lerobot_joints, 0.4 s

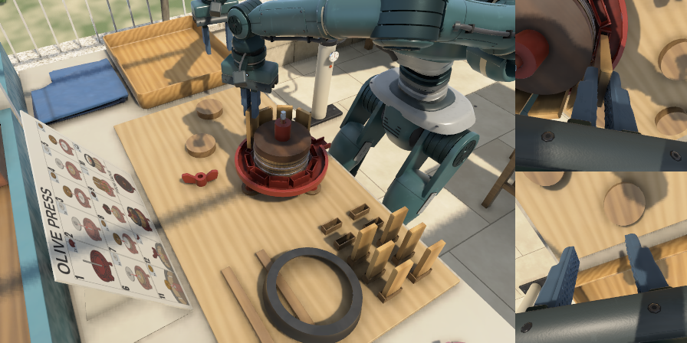R joints 112 73 -109 116 -83 89 -37, 390 -331 222, 0 0 -100, 98 -18 0, 47. L joints 108 -2 -112 80 -67 72 110, 438 -75 192, 0 1 -100, 58 -81 -1, 9. Torso joints 422. Base. Camera 768 524 694, -35 -61 -71, -86 51 -1
{"right_j1.pos": 112.2, "right_j2.pos": 72.6, "right_j3.pos": -109.4, "right_j4.pos": 116.2, "right_j5.pos": -83.3, "right_j6.pos": 88.7, "right_j7.pos": -37.5, "right_grip.pos": 43, "left_j1.pos": 107.7, "left_j2.pos": -2.5, "left_j3.pos": -112.0, "left_j4.pos": 79.6, "left_j5.pos": -67.3, "left_j6.pos": 72.5, "left_j7.pos": 110.5, "left_grip.pos": 8, "t1.pos": 422.4, "forward.pos": 0.0, "left.pos": 0.0, "turn_left.pos": 0.0}

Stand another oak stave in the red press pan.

{"right_j1.pos": 112.3, "right_j2.pos": 72.6, "right_j3.pos": -109.4, "right_j4.pos": 116.2, "right_j5.pos": -83.3, "right_j6.pos": 88.7, "right_j7.pos": -37.5, "right_grip.pos": 43, "left_j1.pos": 107.1, "left_j2.pos": -2.7, "left_j3.pos": -112.4, "left_j4.pos": 79.2, "left_j5.pos": -67.7, "left_j6.pos": 72.0, "left_j7.pos": 110.4, "left_grip.pos": 0, "t1.pos": 422.4, "forward.pos": -0.1, "left.pos": -0.1, "turn_left.pos": 0.0}
